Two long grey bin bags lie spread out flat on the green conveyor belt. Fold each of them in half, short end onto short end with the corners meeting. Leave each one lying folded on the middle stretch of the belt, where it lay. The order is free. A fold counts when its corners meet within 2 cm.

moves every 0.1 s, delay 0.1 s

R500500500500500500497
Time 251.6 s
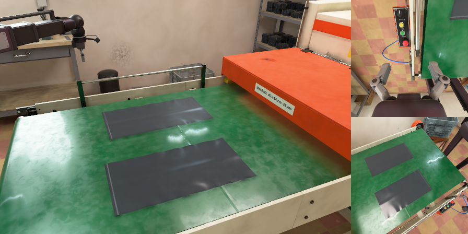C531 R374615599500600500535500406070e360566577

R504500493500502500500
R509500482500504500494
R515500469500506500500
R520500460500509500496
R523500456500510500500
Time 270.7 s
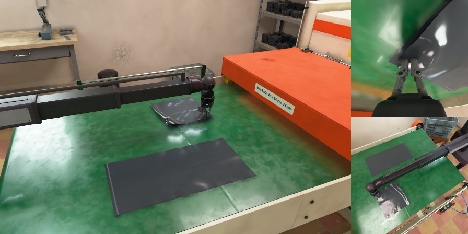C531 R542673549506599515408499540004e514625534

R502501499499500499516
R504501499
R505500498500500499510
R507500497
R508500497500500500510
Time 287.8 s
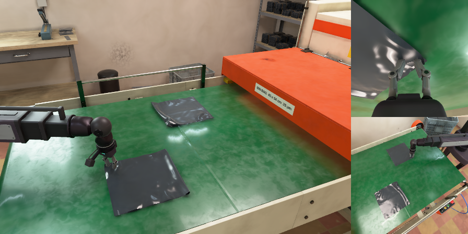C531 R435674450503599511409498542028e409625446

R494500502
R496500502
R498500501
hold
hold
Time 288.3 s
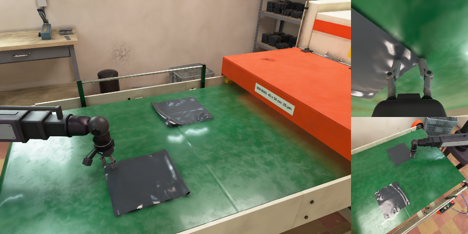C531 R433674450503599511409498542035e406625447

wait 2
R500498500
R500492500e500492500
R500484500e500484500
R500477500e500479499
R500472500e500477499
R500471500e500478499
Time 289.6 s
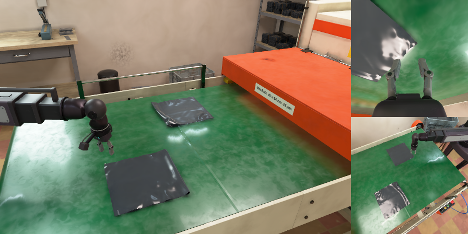C531 R433655450503599512409498542035e406607446

hold
hold
hold
hold
R491500500498500501510
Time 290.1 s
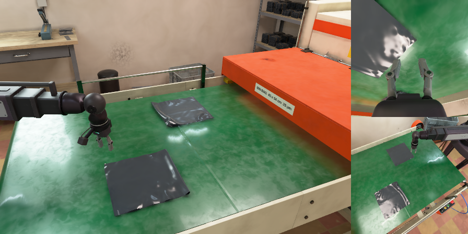C531 R433651450503599511409498542035e406603447

R480501500496500501527
R470500500495500501500
R465500500494500502526
R470500501495500502500
R478500500496500501500
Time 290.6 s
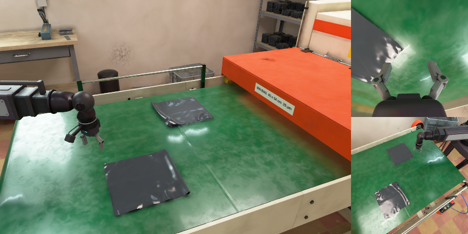C531 R420651450501600503409499542070e395603449

R489500500
R497500500
hold
hold
hold
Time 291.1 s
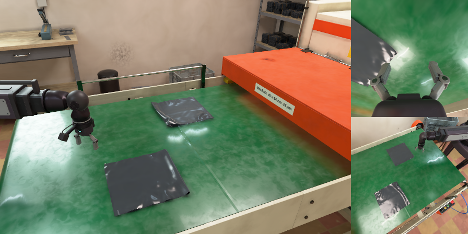C531 R416652450500600500409500542070e390603451

hold
hold
hold
hold
hold
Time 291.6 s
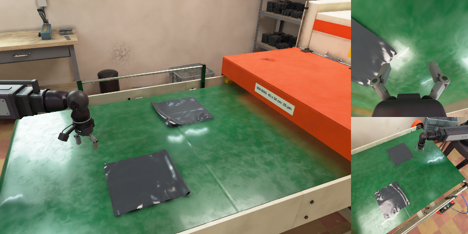C531 R416652450500600500409500542070e390603451

hold
hold
hold
hold
hold
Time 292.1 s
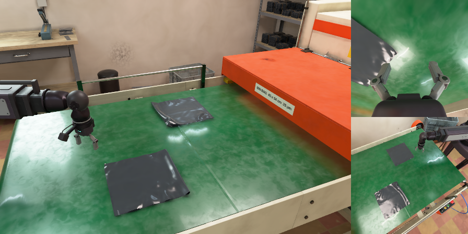C531 R416652450500600500409500542070e390603451

done
